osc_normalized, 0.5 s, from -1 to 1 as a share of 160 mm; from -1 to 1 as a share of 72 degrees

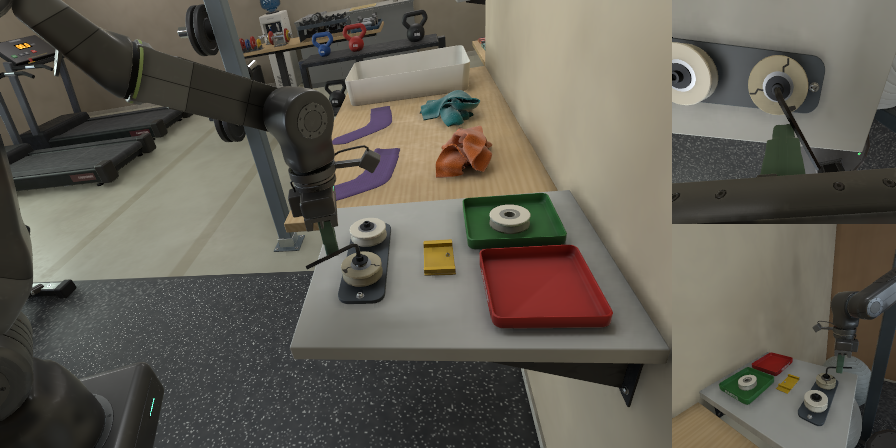R 523 136 83, 1 0 -100, -16 -99 0, 0. Camera 495 -420 467, 7 85 -52, 96 -19 -19

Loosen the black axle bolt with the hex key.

[0.002, -0.087, 0.002, 0.000, 0.000, 0.000, 1.00]
